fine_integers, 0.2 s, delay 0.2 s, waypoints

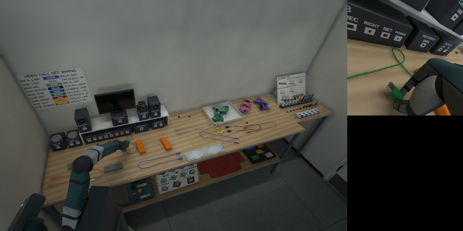R -57 -623 38, 14 -5 -99, -40 -91 -1, 4, tips 16 33 124, 16 58 126, 6 45 62. Base. Camera -448 351 1282, 0 -75 -66, -100 -3 3
-5682,-62250,3784,30417,-6424,2271,373,1573,3289,12382,1595,5839,12570,649,4485,6247,0,0,0

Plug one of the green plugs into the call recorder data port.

-4409,-62787,1685,30276,-6383,2549,0,1662,4068,12196,1723,5034,12341,643,4493,6335,0,0,-6
